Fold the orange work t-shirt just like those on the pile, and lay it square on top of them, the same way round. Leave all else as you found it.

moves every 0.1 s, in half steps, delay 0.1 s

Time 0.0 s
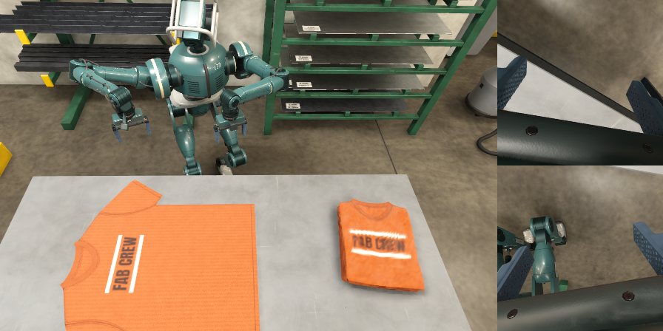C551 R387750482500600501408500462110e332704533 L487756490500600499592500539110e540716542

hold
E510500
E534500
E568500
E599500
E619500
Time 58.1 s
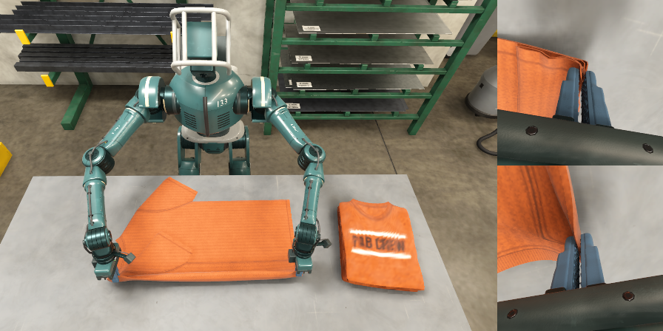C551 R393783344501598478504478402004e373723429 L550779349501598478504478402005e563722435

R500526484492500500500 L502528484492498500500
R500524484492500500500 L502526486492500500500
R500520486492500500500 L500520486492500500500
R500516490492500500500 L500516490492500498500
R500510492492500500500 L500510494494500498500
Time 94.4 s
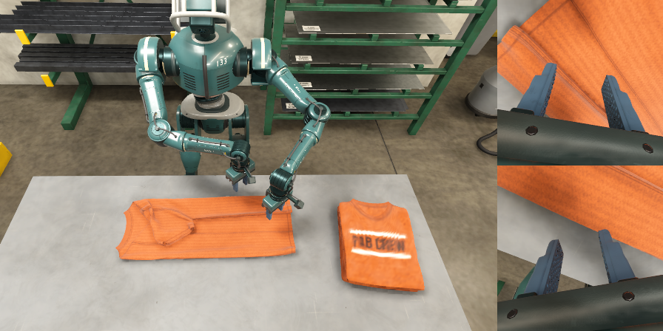C551 R501768435500600500424500435040e428713455 L531767403500600500424500435051e568702468

R533500529500524498500 L490498492500522500500
R524500521500522498500 L492500496500522500500
R514500512500520500500 L496500498500522500500
R506500506500514500500 L500500498500514500500
R502500502500506500503
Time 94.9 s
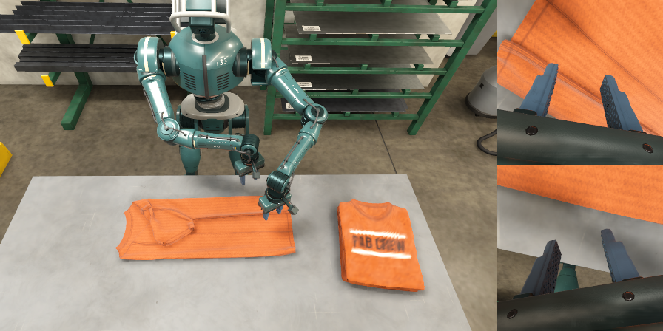C551 R508768442500600500412500453045e434715458 L529767401500600500412500453048e566702466

hold
hold
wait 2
B500501499
B500503497
B500507495
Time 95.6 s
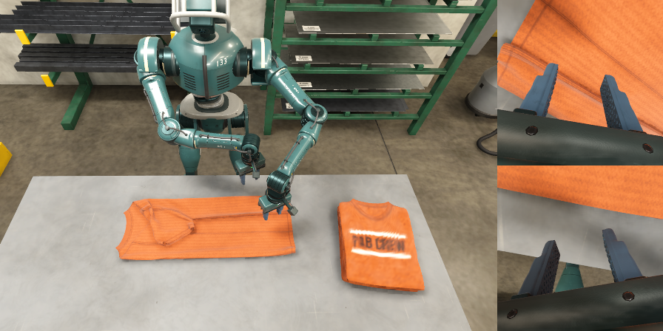C551 R508768442500600500411500455048e435715458 L529767401499600500411500455048e566702466

B499511492
B498516489
B497519486
B497522484
B497525481
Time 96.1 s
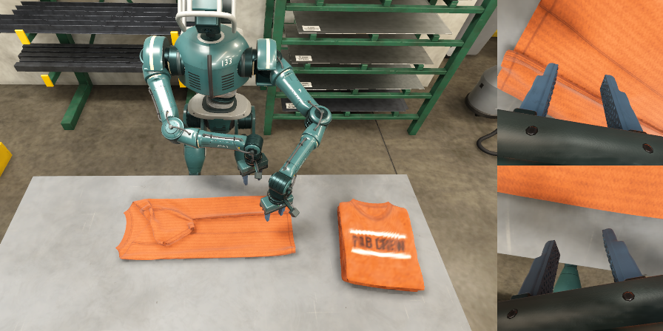C551 R512768442500600500409500458048e438715460 L531767400500600500409500458048e570702464

B497528479
B497531477
L500500500 B497533476
B496535474
B496536473
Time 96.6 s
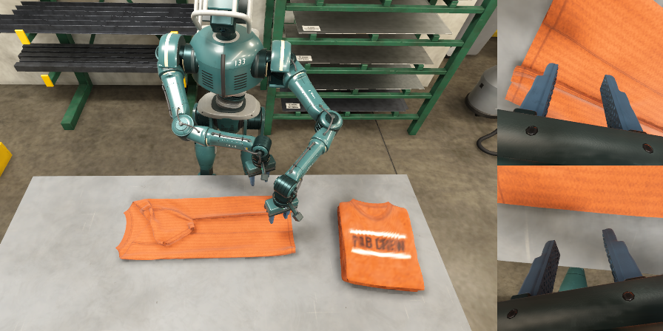C551 R519768440500600500406500466048e448715464 L535767397500600500406500465048e579702457

B496538472
B496539471
B496539471
B496539471
B496539471
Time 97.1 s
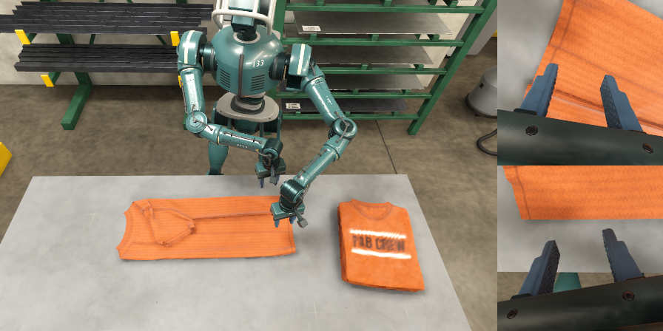C551 R528768437500600500403500475048e460715469 L539767393500600500403500474048e590702448

B496538472
B496537473
B496536474
B497534475
B497531476
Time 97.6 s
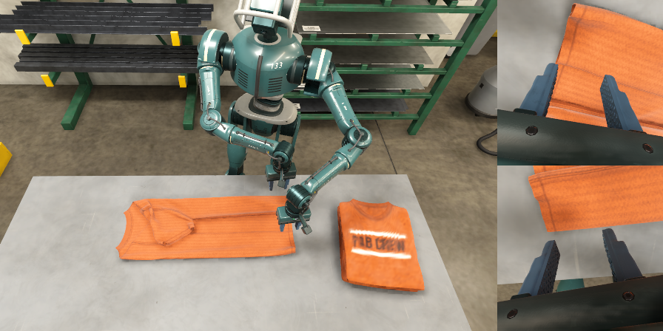C551 R538768433500600500401500486048e473715471 L545767387500600500401500485048e600702437

B497529478
B497526481
B497523483
B498519485
B498516488
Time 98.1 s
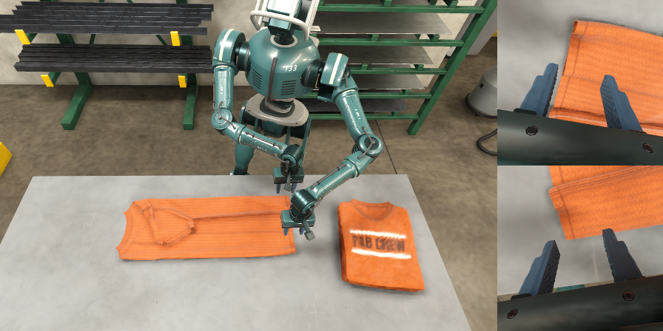C551 R545768429500600500400500494048e483715473 L548767383500600501400500493048e607702428

B499513491
B499509494
B499505496
hold
hold
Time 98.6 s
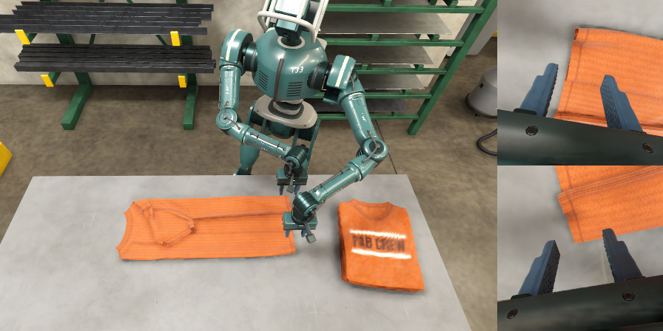C551 R548768427500600500400500497048e487715473 L549767381500600501400500496048e610702425

hold
hold
R498508501500498500500 L498508501
R496520502 L496518502500498500500
R495534502500498500500 L495534502500496500500
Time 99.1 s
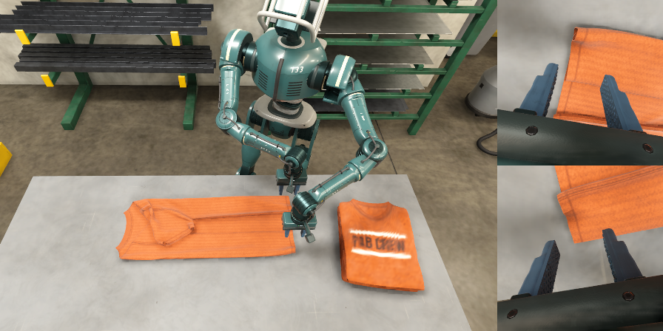C551 R547769427500600500400500496048e487715473 L548768381500600500400500496048e609702425

R494546501500496500500 L493544503
R492554501 L489552505500498500500
R491558504500498500497 L488556503500496500500
R491554504500496500497 L490554502
R493550503 L491548504497498499500
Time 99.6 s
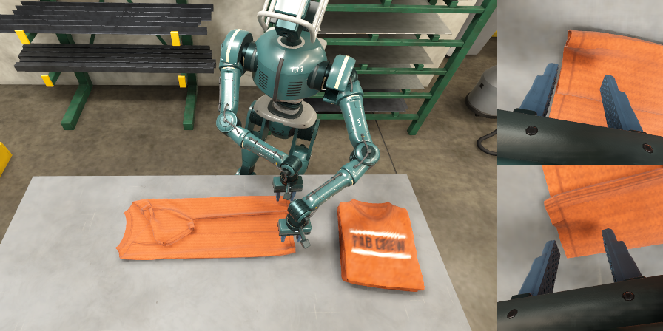C551 R545783428500600500400500494045e487720476 L546781382500600501400500493048e606708426

R496538502500496500500 L493536503497498499500
R498524501 L495524502500496500500
R500510500 L498512501
hold
hold
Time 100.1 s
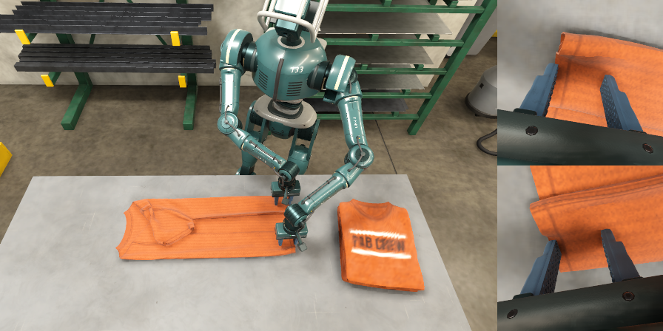C551 R544790429500600500400500491045e488724477 L545788383500600500400500491048e602712427

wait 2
R500502500 L500500500
R500508500 L500506500
R498514501 L500512500
R500512500 L500514500
R500508500 L500510500500500500497
R500508500 L500508500500500500508
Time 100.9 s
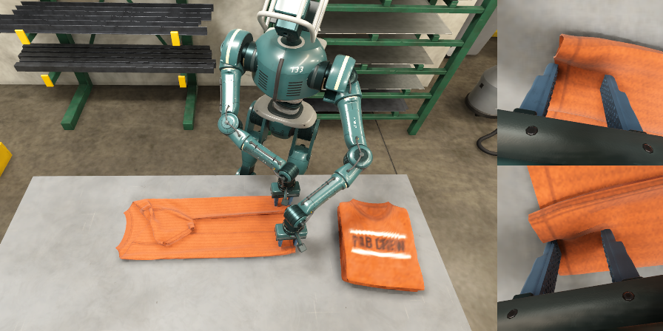C551 R544792429500600500400500491045e488725478 L544790383500600500400500491048e601713427

hold
L502508499
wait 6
R500506500502500499490 L502508499500500500490
R500506500502500499490
hold
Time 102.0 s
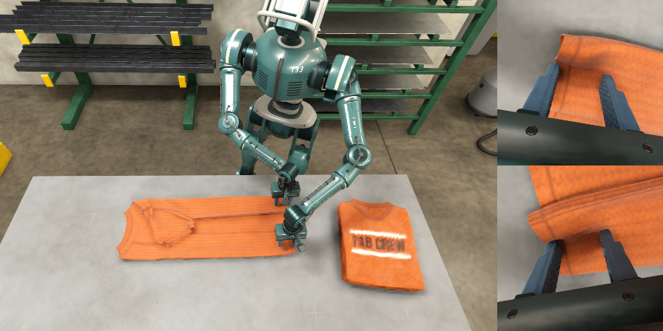C551 R545792429500600500400500491039e489725478 L544790383500600500400500491040e601713427

R497506499500500500500
R497506499500500500490 L501508502500500500490
R497506499500500500490 L501506502500500500490
R500506500 L503508501
hold
R500508500500500500490 L503508501500500500490
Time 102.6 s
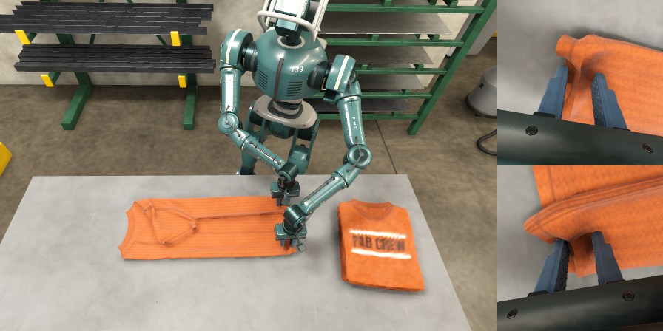C551 R544792429500600500400500491026e488725478 L544790383500600500400500491027e601713427

R500508500502500499490 L503508501502500499490
hold
R498506501
R498506501500500500491 L503508501500500500491
R500508500500502500491 L503508501500500500491
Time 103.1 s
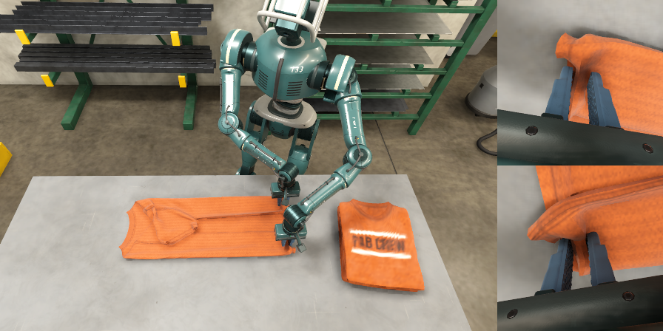C551 R544792429500600500400500490017e488725478 L544790383500600500400500491018e601713427

R500508500500502500495 L504508500500500500494
R500506500502500499495 L504510500501500497494
L502510499
hold
L503508501500500500500
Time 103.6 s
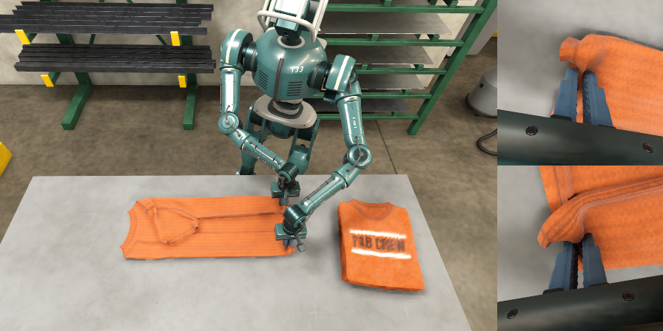C551 R545792429500600500400500491007e488725478 L544790383500600500400500491008e601713427

hold
R498508501
hold
hold
R498500501 L503502501502500499500
R498492501 L503492501
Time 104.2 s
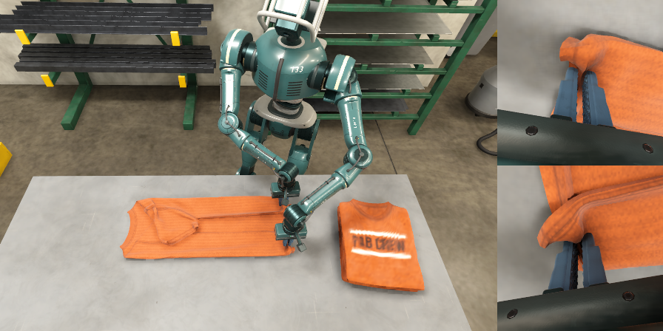C551 R545792429500600500400500491007e488725478 L544790383500600499400500491008e602713427

R498478501 L502480499
R500466500 L502466499
R500460500 L502460499
R501458502 L503460501502500499500
R500458500501502502500 L502458499
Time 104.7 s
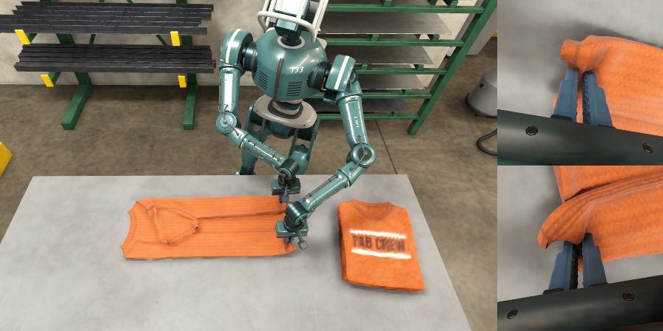C551 R544787429500600500400500491007e486723477 L545785383500600500400500491007e604710426

R501458502 L502456499
R503454503 L504454500500502500500
R503450501 L504450500
R504446500 L507446501
R507444501 L507444501
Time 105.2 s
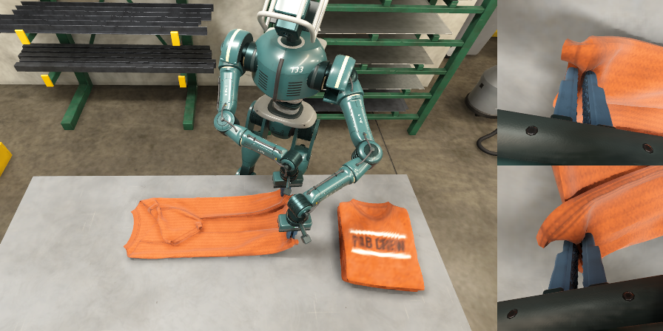C551 R545774429500600500400500492007e485719475 L546773383500600500400500492007e607705425

R508440503500502500500e499470487 L508440499
R507440501 L509440500
R507440501 L509440500502502499500
R510440502e499454483 L509440500e510468498
R510440502e495442483 L509440500
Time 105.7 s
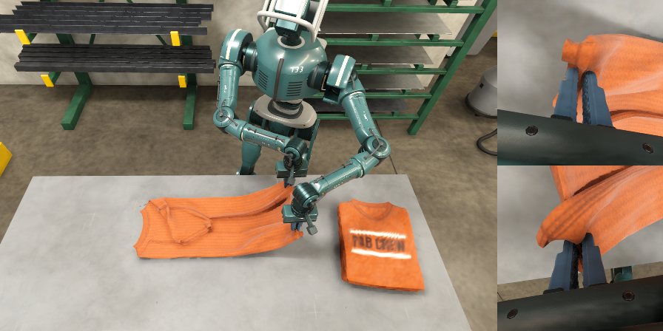C551 R546759429500600500400500493007e485711472 L548757383500600500400500492007e611699424

R507444501e495440485 L511442500
R507448501502502499500e499444487 L509446500
R507450501e500450491 L509450500500502500500
R507454501e504460494 L507454501
R505458502e504460494 L506458499
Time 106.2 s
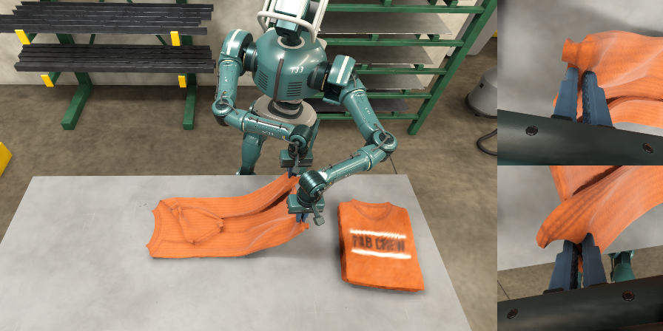C551 R548742429500600500400500494007e484696468 L550740383500600501400500493007e613692424

R504466500500502500500e505468496 L506466499
R504472500e505474498 L506472499
R504482500e502480499 L504480500500502500500
R503490501 L502488499
R500494500
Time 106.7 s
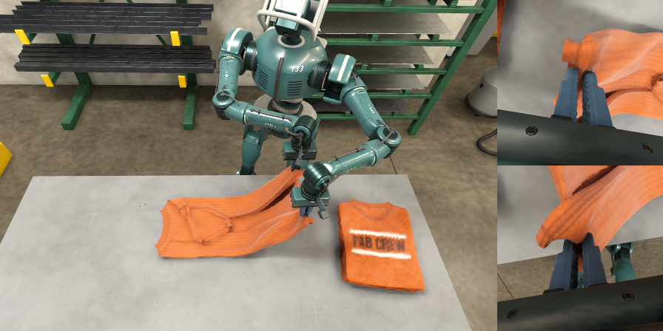C551 R550734429500600500400500494007e485688467 L552732383500600501400500494007e614687424

hold
hold
hold
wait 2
R501502502
hold
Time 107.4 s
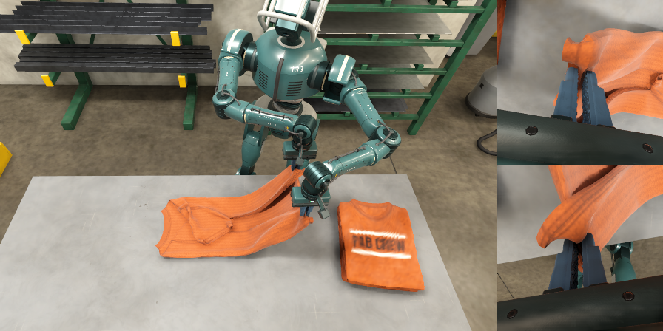C551 R550733429500600500400500494007e485688467 L552731383500600501400500494007e614688424

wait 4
B500499500
B502496500
B504492500
R498500501 B507487500
B509482500
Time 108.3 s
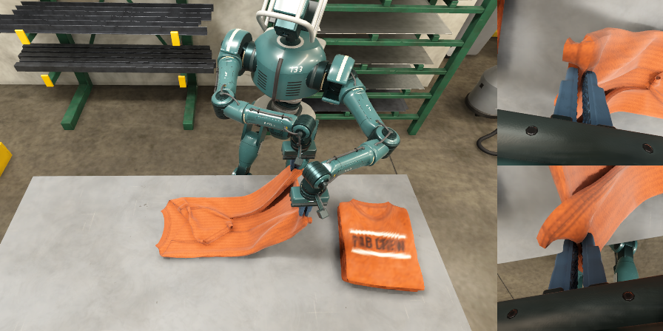C551 R548733430500600500400500494007e483688467 L550731383500600501400500494007e612688424

B510478500
B512475500
B514472500
B515469500
B516467500
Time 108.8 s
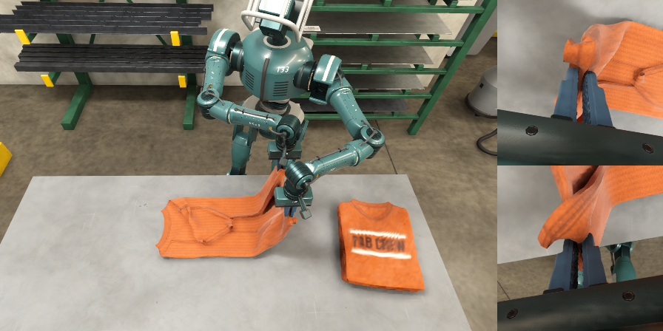C551 R535733429500600500400500494007e470688466 L537731383500600501400500494007e599688423

B517465500
B518463500
B518462500
B519462500
B519462500
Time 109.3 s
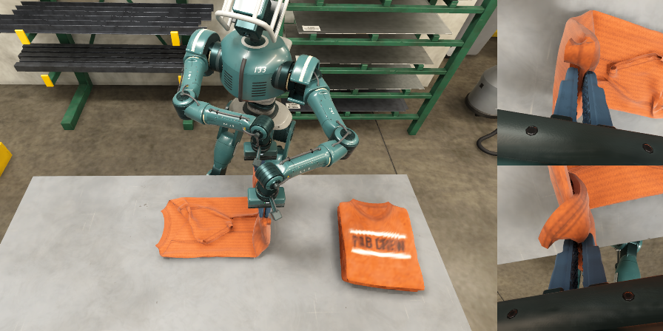C551 R516733428500600500400500494007e449688466 L518731382500600501400500494007e578688422

B518463500
L500500500 B517464500
B517465499
B516467499
B514470500
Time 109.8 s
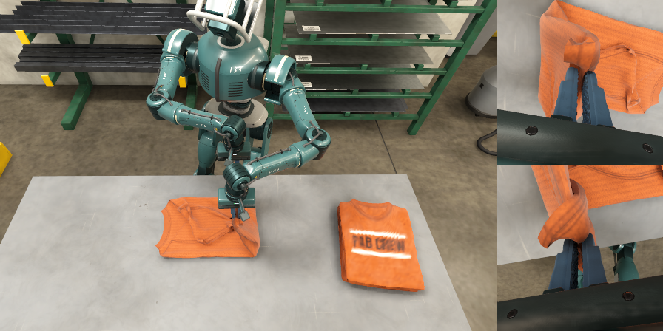C551 R491733427500600500400500494007e427688465 L493731381500600501400500495007e556688421

B513474500
B511478500
B509481500
B507485500
B506489500
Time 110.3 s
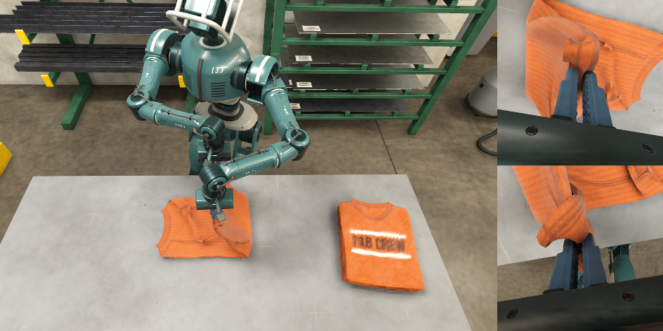C551 R476733426500600500400500495007e412688464 L478731380500600501400501495007e541688421

B503493500
hold
hold
hold
hold
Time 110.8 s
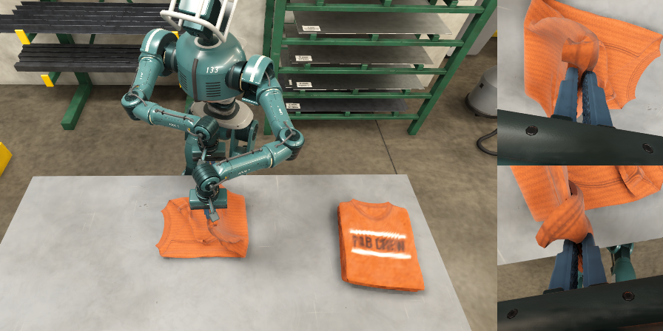C551 R473733426500600500400500495007e408688464 L475731380500600501400500495007e537688421

hold
hold
hold
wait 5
R493510499 L494510501
R486522497 L487522499
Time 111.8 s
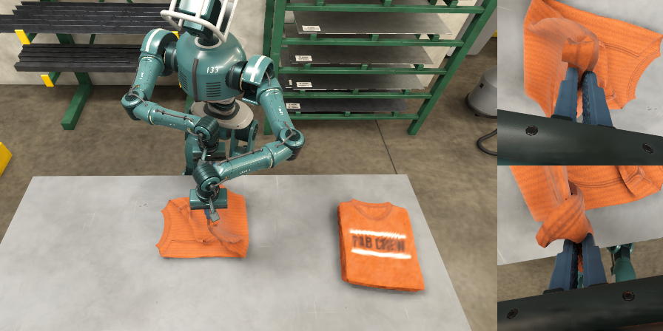C551 R473733426500600500400500495007e408688464 L475731380500600501400500495007e537688421

R475536498 L477536497
R465548496 L468548497
R459558496 L460560498498500501500
R455562496 L459564496
R457562497 L462562497
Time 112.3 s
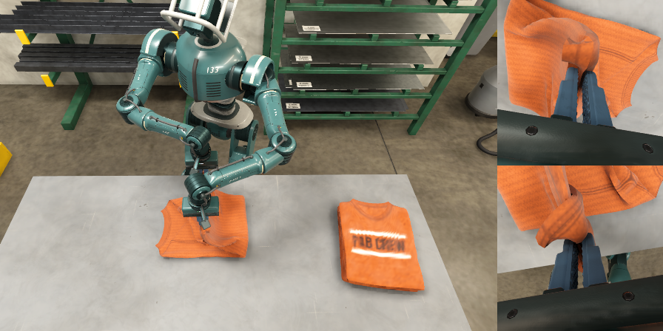C551 R464745425500600500400500495007e402694465 L467744379500600500400500495007e531692420

R460558498 L462556497
R464552498 L464550498498498501500
R469546498 L469546498496498500500
R471542498500498500500 L471544498496500500500
R469540498e478512510 L472542497496500500500
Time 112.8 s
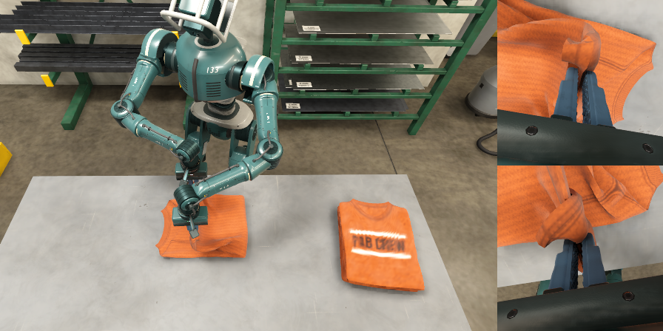C551 R455760425500600500400500494007e393702468 L457758379500600499400500494007e522699420

R469540498 L473540499
R471540499 L473540499496500500500
R474538500 L475538498
R476536500 L476536500496500500500
R475536498 L478538499
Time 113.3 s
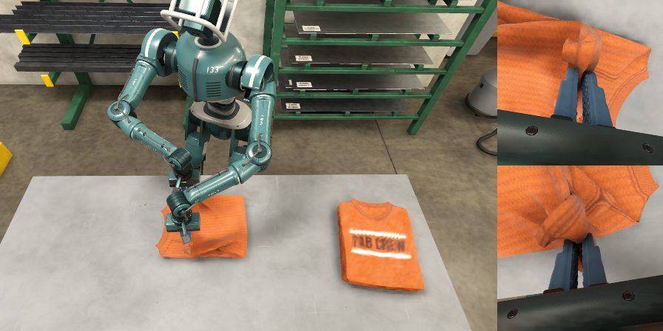C551 R447770425500600500400500494007e388706471 L450768378501600496400500494007e514704421

R475536498 L478538499496500502500
R476536500 L478536499496500500500
R478534501 L480534498496502500500e472510506
R485526500 L484526498496500500500e480504504
R488518499 L490516498
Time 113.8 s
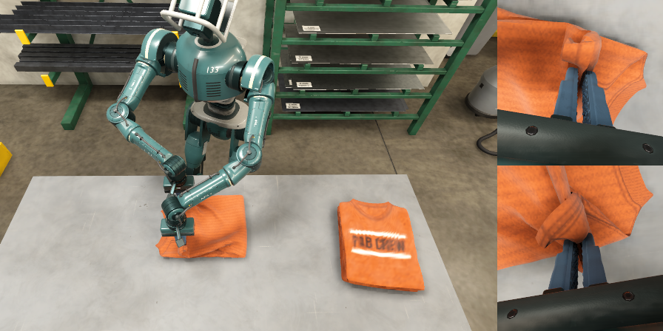C551 R441780424500600500400500494007e385711474 L444778378501600492400500494007e506708423

R493508499 L496508500498500501500
hold
R501500502 L500500500
hold
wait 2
R497504499 L496504500
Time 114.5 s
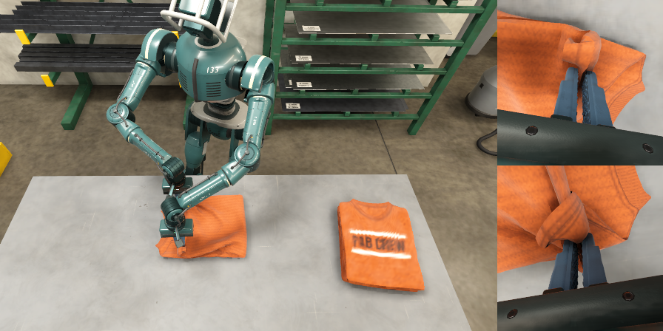C551 R440781424500600500400500494007e385712474 L443780378500600491400500494007e505709423

R496510500 L494508501
R492516501 L492514501
R490518502 L489518500
R490516502500502500500 L489518500
R492512501 L492512501
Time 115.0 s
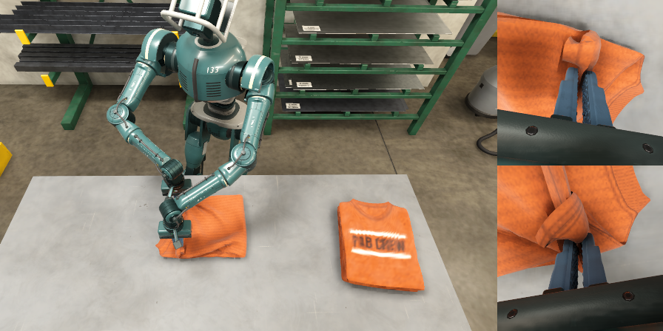C551 R438785425500600500400500494007e384713475 L441783378500600492400500494007e502710424

R496506500 L496506500
hold
hold
hold
R497500499500500500509 L498500501500500500508
R496500500500500500525 L496500500500500500525
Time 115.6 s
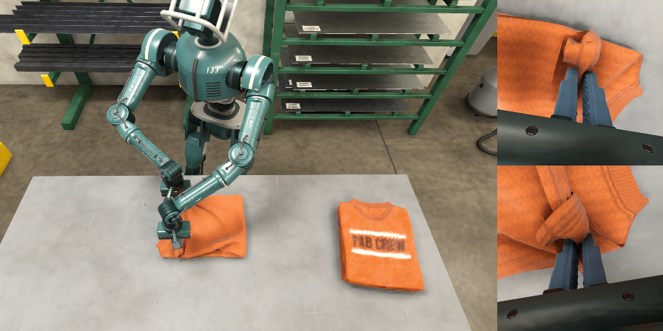C551 R437786425500600500400500495007e384714476 L440784378500600491400500494007e500711425

R491500500 L491500500
R487500499500498500525 L488500499500500500528
R484500498 L487500499
R487500499499500498523e486492504 L485500500499502498526
R487500499 L487500499
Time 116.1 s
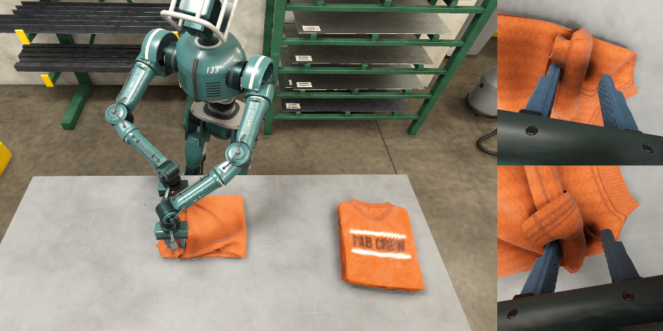C551 R435786425500600500400500494045e382714476 L438784378500600491400500494042e497711426

R487500499500500500523 L487500499500500500524
R489500500 L491500500
L493500499
R498500501 L496500500
hold
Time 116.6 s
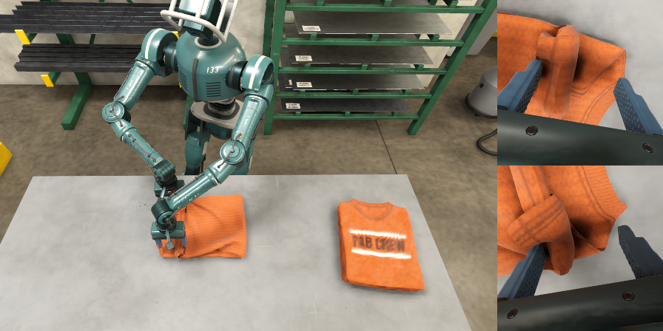C551 R432786424500600500400500494079e380713477 L435784378501600491400500494079e492710427

hold
R500500500
L502500499
R504500500 L504500500 B501499500
R509500500 L509500500 B502497500
R513500501 L515502500 B503494500
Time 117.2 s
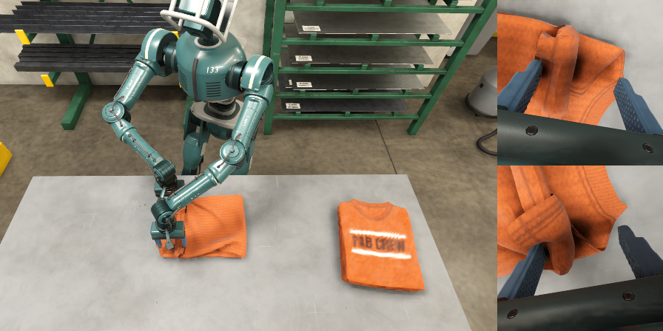C551 R432786424500600500400500494079e380713477 L435784378501600491400500494079e492710427

R518502501 L518502501 B504492500
R522500501 L522500501 B505490500
R525500502 L527500501 B506488500
R529500501 L529500502 B507487500
R529502502 L529500502 B507487500
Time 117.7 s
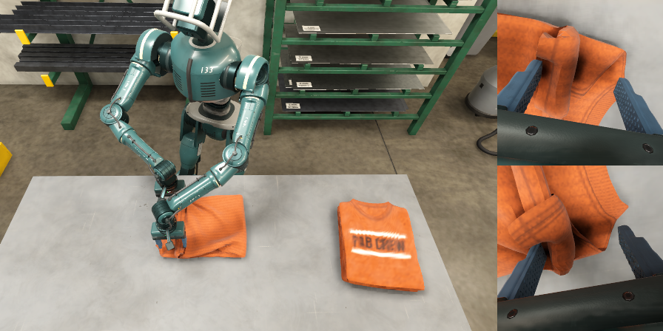C551 R432786424500600500400500494079e378714475 L435784378501600491400500494079e495711425

R529500502 L529500502 B507487500
R529500501 L529500502 B507487500
R526500500 L527500501 B506488500
R524500500 L522500501 B506489500
R520500502 L520500502 B505491500
